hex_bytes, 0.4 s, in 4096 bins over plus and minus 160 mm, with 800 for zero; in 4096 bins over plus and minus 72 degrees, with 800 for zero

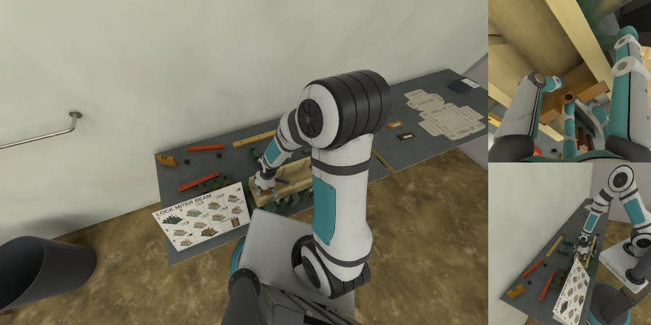R 103 812 324, 2 100 0, -93 2 -35, 33, tips 0 -26 146, 100 -33 139, 14 19 146, -14 19 146, -104 -34 137. Base. Camera 949, 0 86 50, 100 0 0

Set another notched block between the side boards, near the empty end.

8018077B9800800800C4680081380384F7E77BF8008008008008008007D27F27D2800800800
